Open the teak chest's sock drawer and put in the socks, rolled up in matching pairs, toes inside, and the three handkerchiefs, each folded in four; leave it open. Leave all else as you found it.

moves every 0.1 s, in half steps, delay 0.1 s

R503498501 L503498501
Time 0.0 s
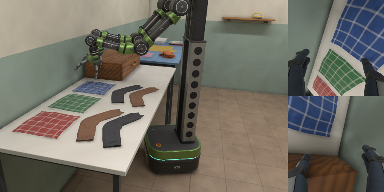C522 R397627737455588482412453492126t500425646i512574647m488574647e487581775 L400627667453588494587547511126t500575645i512426647m488426647e497581679

E509500
E533499
E567498
E601497
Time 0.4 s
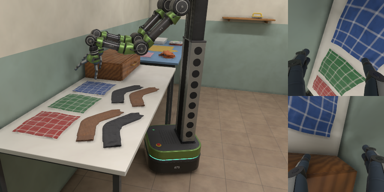C522 R397627737455588483412454492126t500425646i512574647m488574647e487581775 L400627667453588494587547511126t500575645i512426647m488426647e497581679

E625496
E635496
E629496
E608497
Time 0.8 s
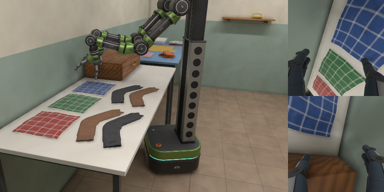C522 R397627737455588483412454492126t500425646i512574647m488574647e487581775 L400627667453588494587547511126t500575645i512426647m488426647e497581679

E574498
hold
hold
hold
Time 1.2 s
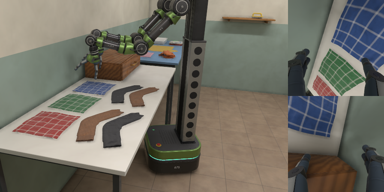C522 R397627737455588483412454492126t500425646i512574647m488574647e487581775 L400627667453588494587547511126t500575645i512426647m488426647e497581679

hold
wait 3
R502494501 L502492501
R502482501e496478500 L502480501e496478500
R502462501e496460500 L502462501e496460500
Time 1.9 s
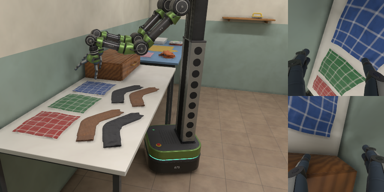C522 R397626737455588483412454492126t500425646i512574647m488574647e487581775 L400626667453588494587547511126t500575645i512426647m488426647e497581679

R502444501e496446500 L502444501e496446500
R504434502e494442499 L504436502e496442500
R504436502e494442499 L504436502e496442500
R502442501e496442500 L504442502e496442500
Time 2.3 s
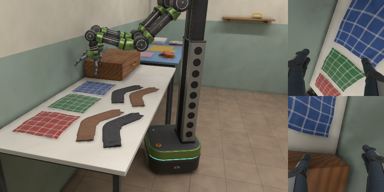C522 R397618737455588483412454492126t500425646i512574647m488574647e487575774 L400618667453588494587547511126t500575645i512426647m488426647e497574679

R502444501e496442500 L502444501e496442500
R502446501e496442500 L502448501e496442500
R502448501e496444498 L502448501e496442500
R504458502e498446499 L504458502e498444499
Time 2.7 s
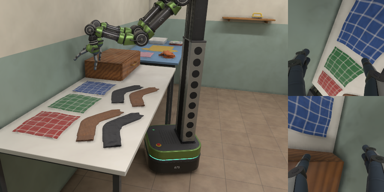C522 R396608737455588483412454492126t500425646i512574647m488574647e487566774 L400609667453588494587547511126t500575645i512426647m488426647e497565679

R504474502e498460499 L504472502e498460499
hold
L502496501
hold
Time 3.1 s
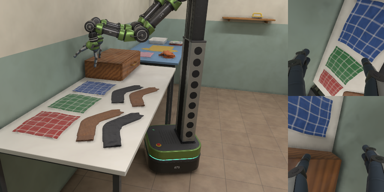C522 R397604737455588483412454492126t500425646i512574647m488574647e487559775 L401604667453588494587547511126t500575645i512426647m488426647e497559679

hold
hold
hold
B498501498
B490504492
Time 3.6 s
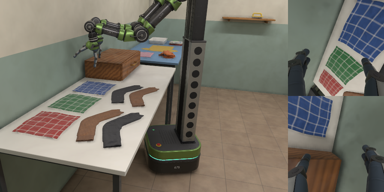C522 R396604737455588483412454492126t500425646i512574647m488574647e487559775 L400604667453588494587547511126t500575645i512426647m488426647e497558679

B479510482
B467516472
B458521464
B450525457
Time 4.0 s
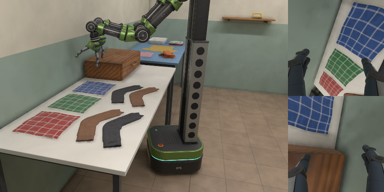C522 R403605743455588485411454496126t500425646i512574647m488574647e497559776 L404605673453588496588547507126t500575645i512426647m488426647e502559680

B445528452
B442529449
B442529449
B444529451
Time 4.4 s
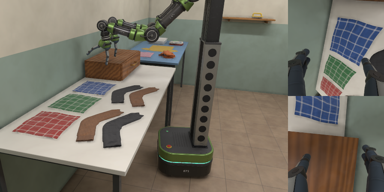C522 R430604757453588491412453508126t500425646i512574647m488574647e525559777 L421604687453588503588547495126t500575645i512426647m488426647e518559681

B448527455
B455522461
B464517468
B475512478
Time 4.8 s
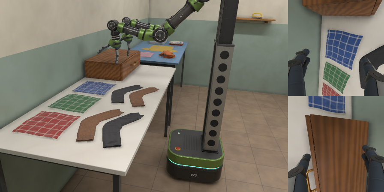C522 R456604767452588497414453520126t500425646i512574647m488574647e553559774 L437604698454588509587547484126t500575645i512426647m488426647e532558680

L497502504 B486507488
hold
hold
hold
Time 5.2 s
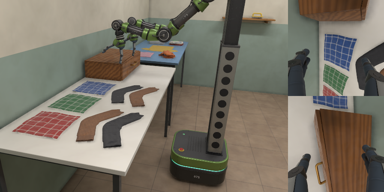C522 R464604769452588499415453523126t500425646i512574647m488574647e561558773 L443604702454588511586547480126t500575645i512426647m488426647e537558680

hold
hold
hold
hold
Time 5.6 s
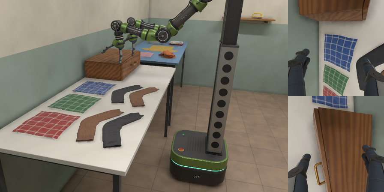C522 R463604770452588499414454523126t500425646i512574647m488574647e561559773 L442605702454588511586547480126t500575645i512426647m488426647e537559680

hold
hold
hold
hold
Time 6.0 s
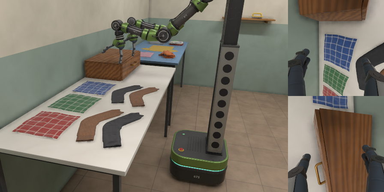C522 R464604769452588499415454523126t500425646i512574647m488574647e561559773 L443604702454588511586547480126t500575645i512426647m488426647e537558680

hold
E498499
E482494
E453486
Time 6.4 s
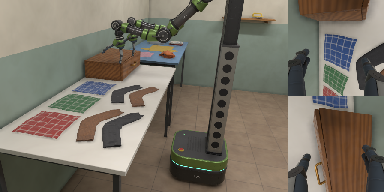C522 R464604769452588499415454523126t500425646i512574647m488574647e561559773 L443604702454588511586547480126t500575645i512426647m488426647e537559680

E422478
E405473
E408474
E434481
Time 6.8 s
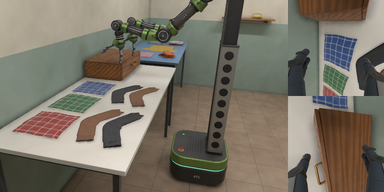C522 R464604769452588499415454523126t500425646i512574647m488574647e561559773 L442604702454588511586547480126t500575645i512426647m488426647e537558680

hold
hold
hold
hold
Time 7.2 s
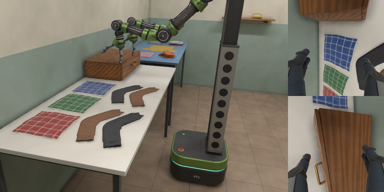C522 R464604769452588499415454523126t500425646i512574647m488574647e561559773 L443604702454588511586547480126t500575645i512426647m488426647e537559680

hold
hold
R517498506501500504500t500501500i500499500m500499500
R533500513505502509500t500504502i500497501m500497501
R556506523510502513500t500516505i500488504m500488504
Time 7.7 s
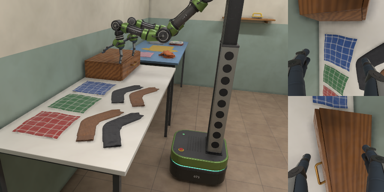C522 R465604770451587500415453523126t500426646i512573647m488573647e562559773 L442604702454588511586547480126t500575645i512426647m488426647e537559680

R574512531514504518500t500507500i500494500m500494500
R589520541516504524500t500507498i500491499m500491499
R594528549518506530500t500503497i500495498m500495498
R593540556519506533500t500507498i500493498m500493498
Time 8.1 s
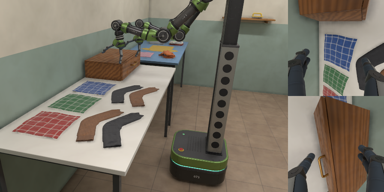C522 R476606775442581507421442521110t500436647i512563648m488563648e576570773 L443604702454588511586547480126t500575645i512426647m488426647e537559679

R585548564520506535500t500510499i500491499m500491499
R576560567518504536500t500510499i500490499m500490499
R565572567515502537500t500511500i500488500m500488500
R555582564510500537500t500512500i500488500m500488500
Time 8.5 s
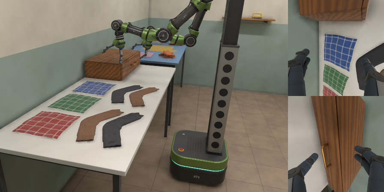C522 R489615786427567517435426516089t500447645i512553646m488553646e600581774 L443604702454588511586547480126t500575645i512426647m488426647e537558680

R547588561509500535500t500513500i500487500m500487500
R538588554508500531500t500512500i500488500m500488500
R531584546506502528500t500512500i500488500m500488500
R520570535506502521500t500507499i500495500m500495500
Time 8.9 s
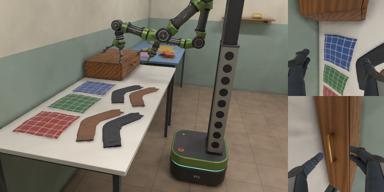C522 R496629796416550520451414512061t500461645i512539646m488539646e619584773 L443604702454588511586547480126t500575645i512426647m488426647e537558680

R515554527504500516500t500517496i500487498m500487498
R508532516504500509500t500501500i500499500m500499500
Rt500512498i500490499m500490499
Rt500495502i500502501m500502501
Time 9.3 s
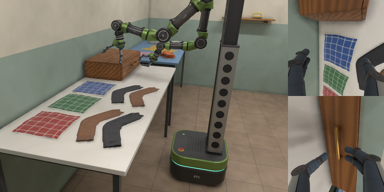C522 R498637800412542521459409510041t500472644i512530646m488530646e624584772 L442604702454588511586547480126t500575645i512426647m488426647e537558680

hold
Ri500503501m500503501
hold
hold
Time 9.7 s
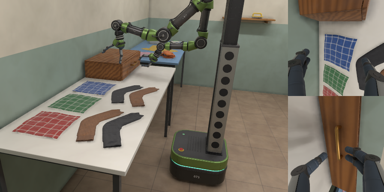C522 R498638801412542521459409510045t500468645i512531647m488531647e624584772 L443604702454588511586547480126t500575645i512426647m488426647e537558680

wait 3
R494500500t500501500i500499500m500499500
R484504502t500503500i500497500m500497500
R469508503t500508499i500494499m500494499
R458514503t500503500i500497500m500497500
R452516504t500506499i500495499m500495499
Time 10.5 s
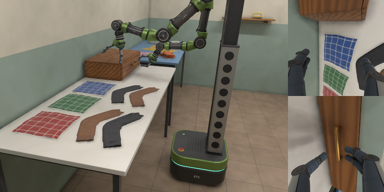C522 R496638801412542521459409510040t500471645i512529647m488529647e621584773 L443604702454588511586547480126t500575645i512426647m488426647e537558680

R449516503t500514496i500488497m500488497
R458512501t500503500i500497500m500497500
R467508502t500511497i500491498m500491498
Rt500493503i500504502m500504502
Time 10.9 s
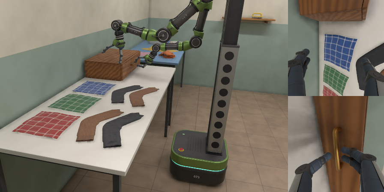C522 R487641802412542521459409509021t500482643i512520645m488520645e613583775 L442604702454588511586547480126t500575645i512426647m488426647e537558680

R492500501t500494502
hold
Rt500503501i500497501m500497501
Rt500505500i500495500m500495500
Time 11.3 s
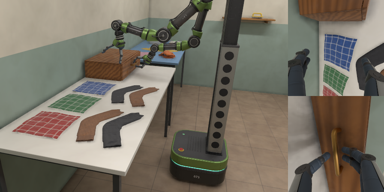C522 R485642802412542521459409510030t500476645i512523647m488523647e610583775 L443604702454588511586547480126t500575645i512426647m488426647e537558680

hold
Rt500506500i500494500m500494500
Rt500505500i500494500m500494500
Rt500505500
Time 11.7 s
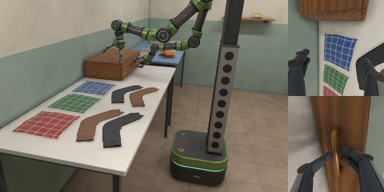C522 R485642802412542521459409510019t500481646i512518647m488518647e610583775 L443604702454588511586547480126t500575645i512426647m488426647e537558680

Rt500506500i500494500m500494500
Rt500505500i500494500m500494500
Rt500505500i500494500m500494500
Rt500500499i500494500m500494500
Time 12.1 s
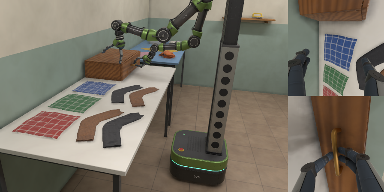C522 R485642802412542521459409510007t500488646i512511647m488511647e610583775 L443604702454588511586547480126t500575645i512426647m488426647e537558680

Rt500507497i500495498m500495498
Rt500519490i500486493m500486493
Rt500529483i500479488m500479488
Rt500530481i500477487m500477487
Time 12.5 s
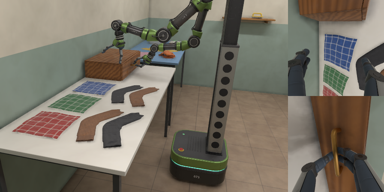C522 R485642802412542521459409510001t500490645i512508647m488508647e610583775 L442604702454588511586547480126t500575645i512426647m488426647e537558680

Ri500478487m500478487
Rt500523485i500484491m500483491
Ri500483490m500483490
Rt500523486
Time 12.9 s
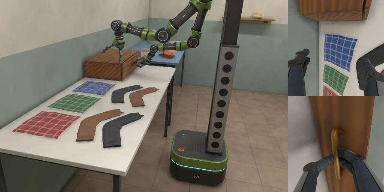C522 R484643802412543521458410510000t500496642i512501644m488501644e609583775 L442605702454588511586547480126t500575645i512426647m488426647e537559679

hold
hold
R512490498
R519490495
R531490492
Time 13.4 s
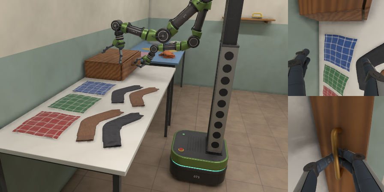C522 R484643802412543521459409510000t500496642i512501644m488501644e610583775 L442605702454588511586547480126t500575645i512426647m488426647e537559679

R541490490
R549490489
R553490488
R557490486
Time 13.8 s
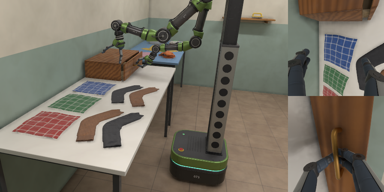C522 R489643801412542521459409510000t500496642i512501644m488501644e614583774 L442604702454588511586547480126t500575645i512426647m488426647e537559679

R557490486t500522486
R557492486
R557492486
R559492486
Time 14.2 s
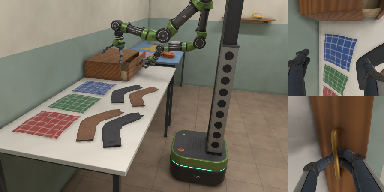C522 R497643799412542521459409510000t500496642i512501644m488501644e623584773 L442605702454588511586547480126t500575645i512426647m488426647e537559679

R560492488
R560492488t500522487
R558492488
R558492488
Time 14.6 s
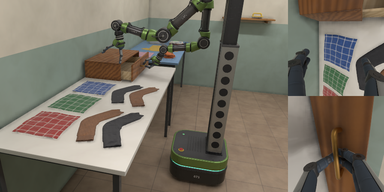C522 R505643797412542521459409510000t500496642i512501644m488501644e631584771 L442604702454588511586547480126t500575645i512426647m488426647e537559679

R558492488
R560494488
R560494488
R555494487
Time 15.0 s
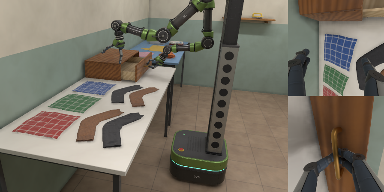C522 R514643795412542521459409510000t500496643i512501644m488501644e639583770 L442605702454588511586547480126t500575645i512426647m488426647e537558679

R551494489
R544494491
R536494493m500483490
hold
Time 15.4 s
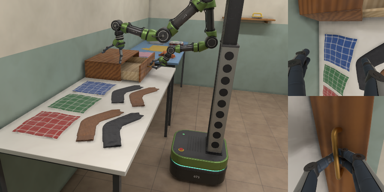C522 R521643793412542521459409510000t500496642i512501644m488501644e646582769 L442604702454588511586547480126t500575645i512426647m488426647e537558680

hold
hold
hold
R513494499
R516494498
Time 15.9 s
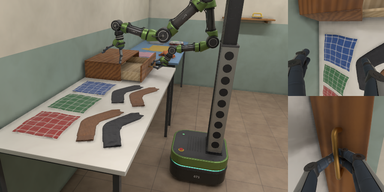C522 R523643792412542521459409510000t500497642i512501644m488501644e648581768 L442604702454588511586547480126t500575645i512426647m488426647e537558680

R520494496
R523494498
R525494497
R525494497
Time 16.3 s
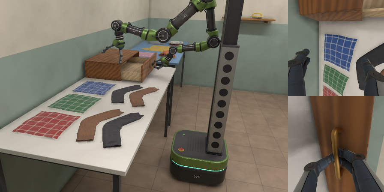C522 R525643792412542521459409509000t500497642i512501644m488501644e649581768 L442604702454588511586547480126t500575645i512426647m488426647e537558680

R524494495
R522494496
R525494497
R525494497
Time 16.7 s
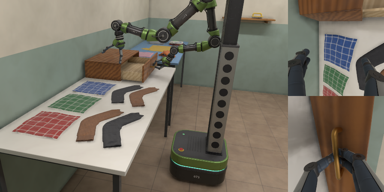C522 R527643791412542521459409510000t500497642i512501644m488501644e651580768 L442604702454588511586547480126t500575645i512426647m488426647e537558680

R525494497
R522494496
R523494498
R525494497
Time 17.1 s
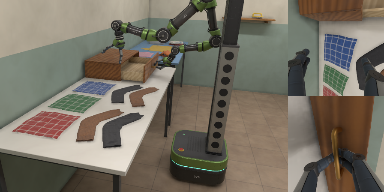C522 R529643791412542521459409510000t500497642i512501644m488501644e654580767 L442604702454588511586547480126t500575645i512426647m488426647e537558680

R525494497
R525494497
R525494497
R525494497
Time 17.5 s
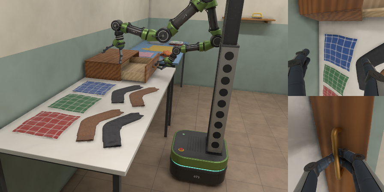C522 R532643790412542521459409510000t500497642i512501644m488501644e656579767 L442604702454588511586547480126t500575645i512426647m488426647e537558680

R525494497
R523494498
R522494496
R522494496
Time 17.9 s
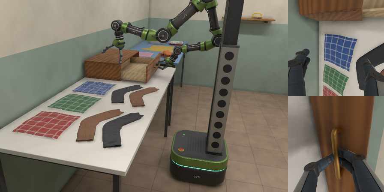C522 R534643790412542521459409510000t500497642i512501644m488501644e658578767 L442604702454588511586547480126t500575645i512426647m488426647e537558680

R525494497
R525494497
R525494497
R525494497
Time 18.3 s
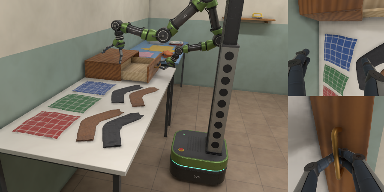C522 R537643789412542521459409510000t500497642i512501644m488501644e660577767 L442604702454588511586547480126t500575645i512426647m488426647e537558680

R525494497
R525494497
R525494497
R525494497
